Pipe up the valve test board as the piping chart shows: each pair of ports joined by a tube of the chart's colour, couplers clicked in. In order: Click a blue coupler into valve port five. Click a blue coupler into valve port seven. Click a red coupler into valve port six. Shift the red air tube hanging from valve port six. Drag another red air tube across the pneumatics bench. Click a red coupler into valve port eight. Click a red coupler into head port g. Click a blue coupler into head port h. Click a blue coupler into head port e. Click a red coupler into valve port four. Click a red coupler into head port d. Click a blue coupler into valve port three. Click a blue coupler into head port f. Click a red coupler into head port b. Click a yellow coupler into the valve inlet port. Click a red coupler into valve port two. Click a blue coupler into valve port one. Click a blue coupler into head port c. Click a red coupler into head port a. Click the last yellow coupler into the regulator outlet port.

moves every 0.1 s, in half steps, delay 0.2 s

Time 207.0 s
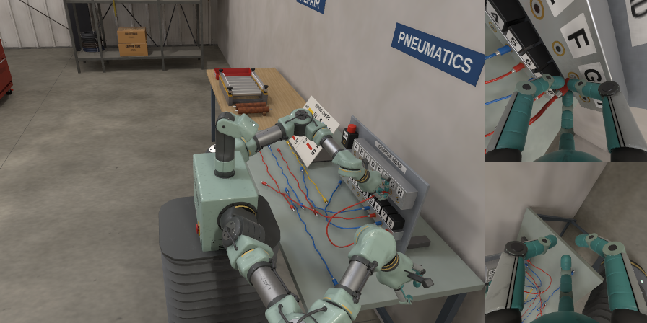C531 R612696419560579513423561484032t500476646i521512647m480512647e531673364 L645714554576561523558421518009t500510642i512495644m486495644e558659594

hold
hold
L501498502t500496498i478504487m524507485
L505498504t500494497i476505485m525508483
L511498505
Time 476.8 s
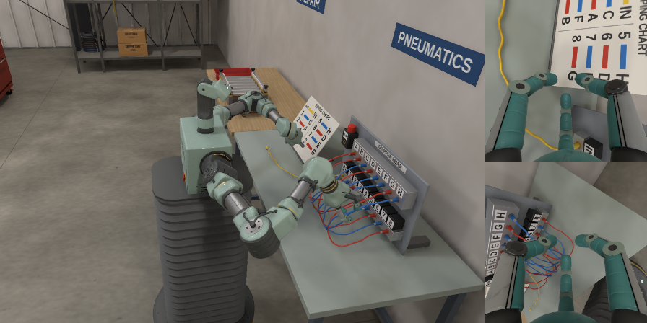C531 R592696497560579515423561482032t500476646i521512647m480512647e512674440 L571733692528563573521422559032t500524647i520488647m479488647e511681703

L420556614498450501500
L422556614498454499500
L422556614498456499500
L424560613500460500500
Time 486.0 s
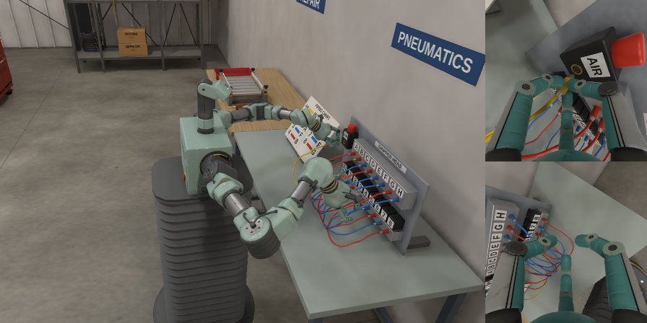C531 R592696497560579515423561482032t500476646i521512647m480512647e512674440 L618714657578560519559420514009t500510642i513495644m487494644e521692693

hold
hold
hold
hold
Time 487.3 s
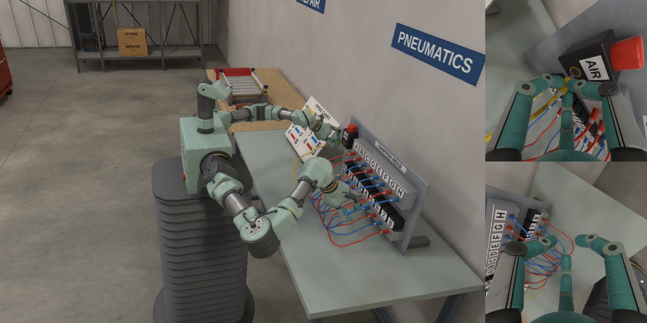C531 R592696497560579515423561482032t500476646i521512647m480512647e512674440 L620714658578559520557419514009t500510642i513495644m487494644e522692692

L508496502t501500500
L506496502
hold
hold
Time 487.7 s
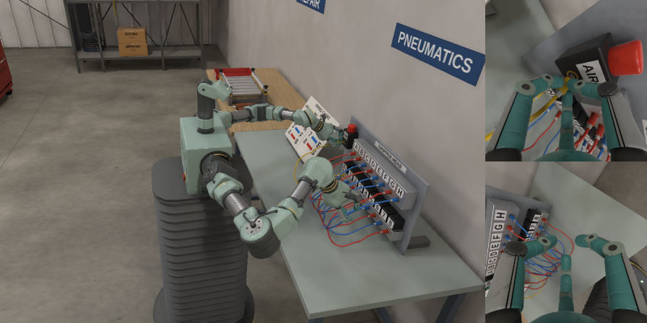C531 R592696497560579515423561482032t500476646i521512647m480512647e512674440 L622714658578559520557419514009t500510642i513495644m487494644e523692691

hold
L499498502
Lt500497498i478504488m522506487
L503498505t500495497i476505485m524508484
L507498506t500495497m525508483
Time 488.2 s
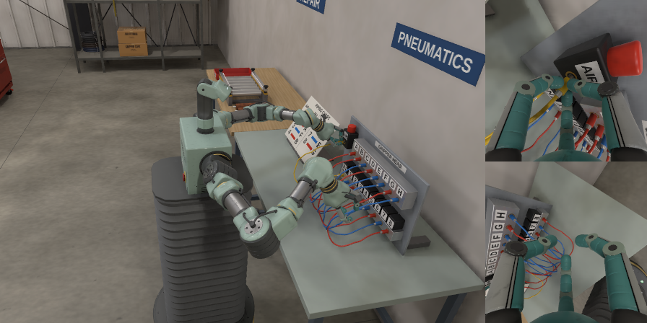C531 R592696497560579515423561482032t500476646i521512647m480512647e512674440 L623714658578559520557419514009t500510642i513495644m487494644e523692691

L511498505t500496498i475506485
L513498506
L513498506t500497499i475505485
L513498506
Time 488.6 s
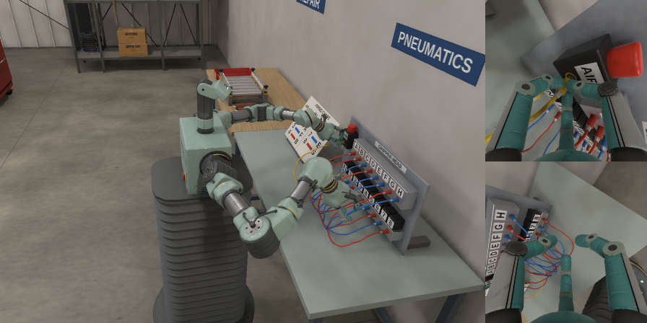C531 R592696497560579515423561482032t500476646i521512647m480512647e512674440 L624714658578559520557419514007t500508641i512495643m487494643e524692690

L515498507
L519500508i476505486
L520500508
L519500508t500498499m525509483
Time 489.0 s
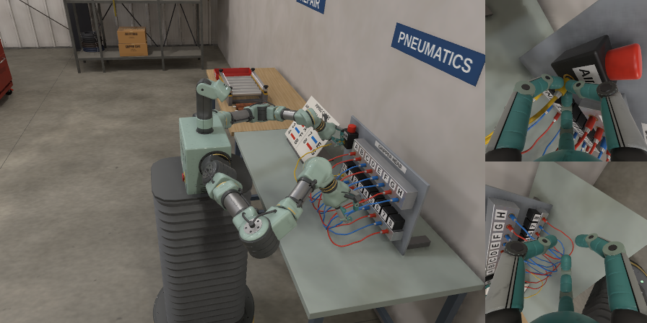C531 R592696497560579515423561482032t500476646i521512647m480512647e512674440 L625713659578559519558419514007t500507641i512494643m487494643e524692690

L515500507t500494496i480510487m520511488
hold
L509502505m520509488
L497502503t500498499m520508488
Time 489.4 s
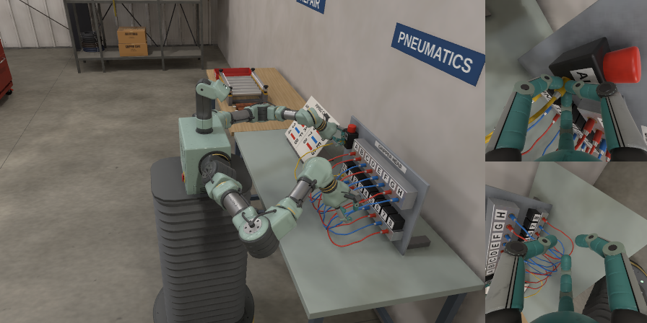C531 R592696497560579515423561482032t500476646i521512647m480512647e512674440 L626713659578559520557419514004t500505639i512496643m488496643e525692689

L491504502
L487504500
L484502499
L482502499
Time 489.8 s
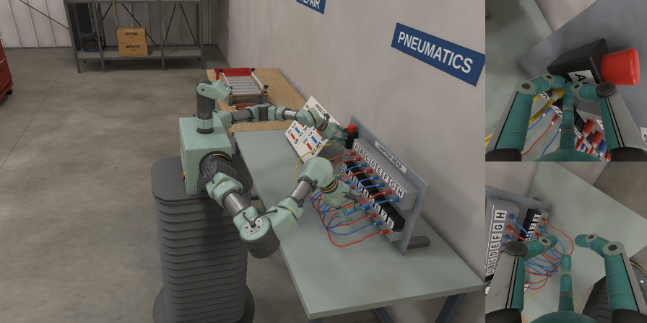C531 R592696497559579515423561482032t500476646i521512647m480512647e512674440 L626713659578559520557419514004t500504639i513498643m488498643e525692689

hold
Lt500496498
hold
hold
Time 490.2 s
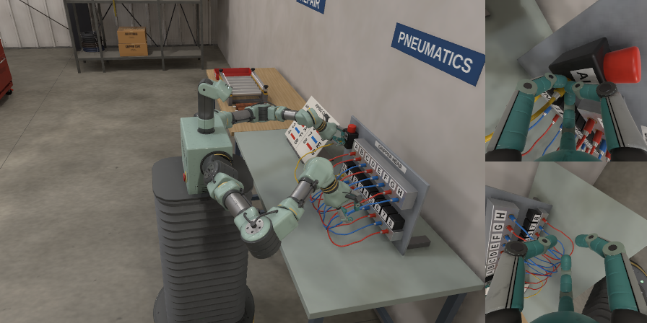C531 R593696497559579515423561482032t500476646i521512647m480512647e512674440 L626713659579559520557419514004t500506640i512501642m488500643e524692690

hold
L496500501i483506489m517506488
L499500502t500501501i489503494m512503493
Lt500510504i501496501m499496500
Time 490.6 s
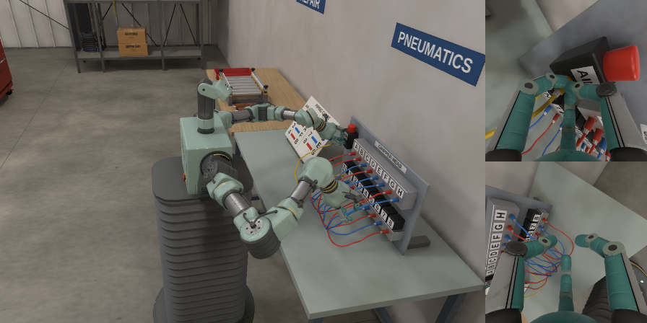C531 R592696497560579515423561482032t500476646i521512647m480512647e512674440 L625713659579558520557419514002t500505639i511502641m490501642e524692690

L499500504t500517507i510490505m490491504
L495500503t500517507i511490505m489490505
L491498502i510490504m492489504
L487492500t500510504i503493502m497494502
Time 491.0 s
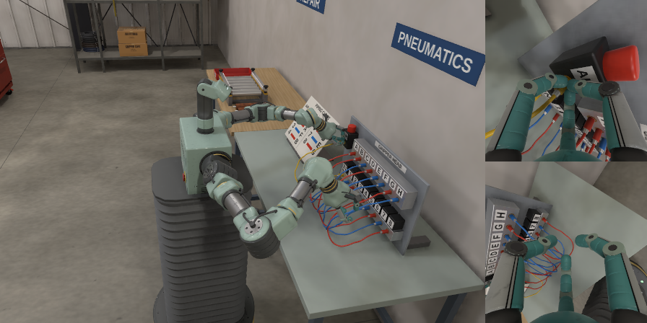C531 R592696497560579515423561482032t500476646i521512647m480512647e512674440 L625713659578559520557419514015t500515643i516496644m485496644e524692690

L482486499t500510503
L468474495t500510503
L454460494t500509503
L430444498t500504501
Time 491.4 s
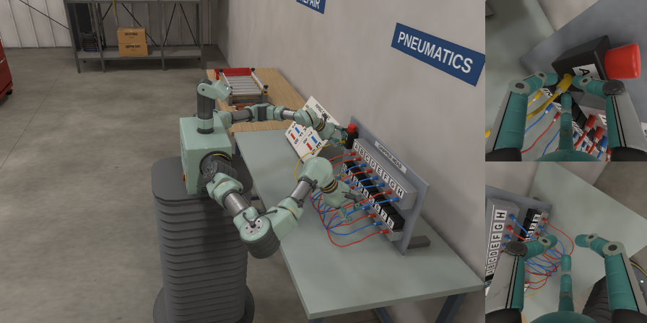C531 R592696497560579515423561482032t500476646i521512647m480512647e512674440 L623713658578559520557419514031t500523646i521488647m480488647e523691691

L408432506t500502499i503498500m496498500
L392430526t500508499i511494500m489493500
L386438547t500516499i517490500m482490500
L386448566t500516500i517491500m483490500
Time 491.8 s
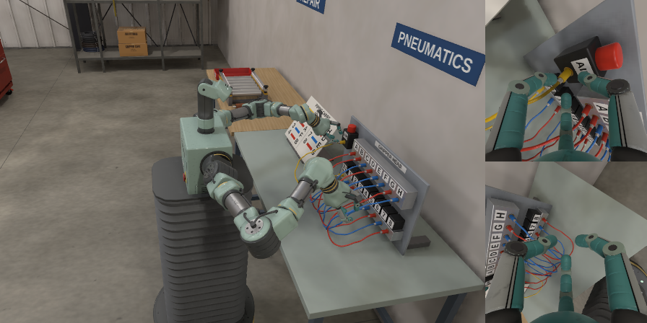C531 R592696497559579515423561482032t500476646i521512647m480512647e512674440 L613704658579559520557419514038t500529647i522487647m478487647e518686697

L389454577t500510499
L391460584
L392462587
L392462587
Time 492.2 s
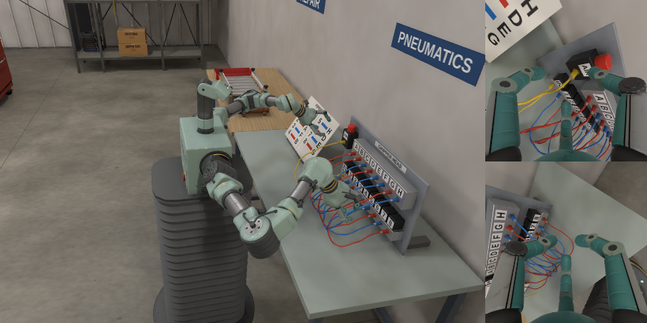C531 R592696497560579515423561482032t500476646i521512647m480512647e512674440 L593696669579559520557419514077t500546646i540477647m460477647e503681709

L395464585
L403466579
L414470570
L431476554
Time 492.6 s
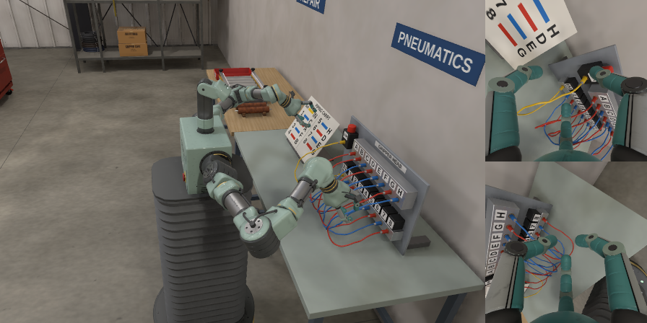C531 R592696497560579515423561482032t500476646i521512647m480512647e512674440 L579691681579559520557419514078t500547646i541477647m459476647e484679718

L450484541
L470490524
hold
hold
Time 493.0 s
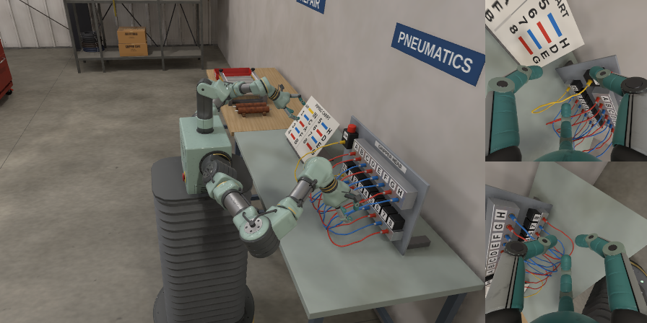C531 R592696497560579515423561482032t500476646i521512647m480512647e512674440 L568687690578559520557419514078t500547646i541477647m459476647e472679721

hold
hold
hold
hold
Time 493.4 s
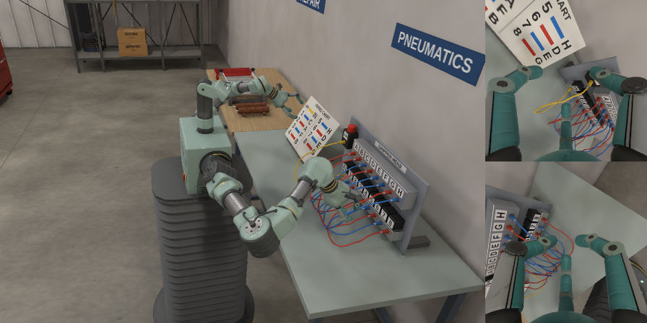C531 R592696497559579515423561482032t500476646i521512647m480512647e512674440 L568687691578559520557419514078t500547646i541477647m459476647e471679721

hold
hold
hold
hold
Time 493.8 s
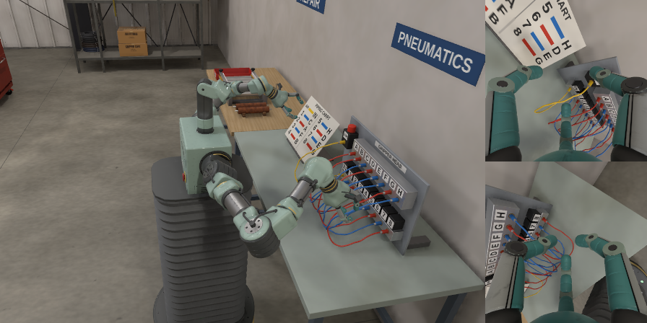C531 R592696497560579515423561482032t500476646i521512647m480512647e512674440 L568687691578559520557419514078t500547646i541477647m459476647e471679721

hold
hold
hold
hold
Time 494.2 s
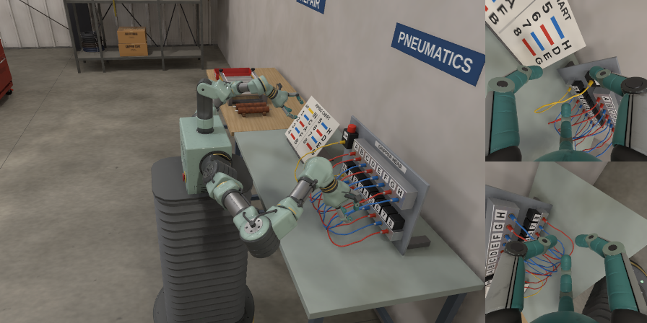C531 R592696497560579515423561482032t500476646i521512647m480512647e512674440 L568687691578559520557419514078t500547646i541477647m459476647e471679721

done
